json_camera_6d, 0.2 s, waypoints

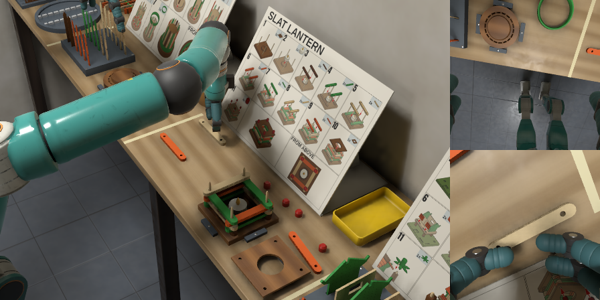R -24 -65 1514, 1 77 64, -10 -64 77, 23, tips 0 -19 130, 12 18 131, -12 26 131. L -283 -318 1462, 0 77 64, 63 49 -60, 126, tips 0 75 145, 12 -74 147, -12 -74 147. Base. Camera 953, 0 -77 -64
{"right": {"position": [-0.024, -0.065, 1.514], "rotation": [-0.995, 0.065, -0.070, -0.095, -0.636, 0.766], "gripper": 0.023, "thumb": [0.000, -0.019, 0.130], "index": [0.012, 0.018, 0.131], "middle": [-0.012, 0.026, 0.131]}, "left": {"position": [-0.283, -0.318, 1.462], "rotation": [0.774, -0.406, 0.486, 0.633, 0.494, -0.596], "gripper": 0.126, "thumb": [0.000, 0.075, 0.145], "index": [0.012, -0.074, 0.147], "middle": [-0.012, -0.074, 0.147]}, "base": [0.000, 0.000, 0.000]}

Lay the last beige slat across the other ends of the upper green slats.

{"right": {"position": [-0.031, -0.071, 1.521], "rotation": [-0.968, -0.156, 0.196, 0.251, -0.618, 0.745], "gripper": 0.020, "thumb": [0.000, -0.015, 0.128], "index": [0.012, 0.014, 0.129], "middle": [-0.012, 0.025, 0.130]}, "left": {"position": [-0.283, -0.317, 1.462], "rotation": [0.774, -0.406, 0.485, 0.633, 0.494, -0.596], "gripper": 0.126, "thumb": [0.000, 0.075, 0.145], "index": [0.012, -0.074, 0.147], "middle": [-0.012, -0.074, 0.147]}, "base": [0.000, 0.000, 0.000]}
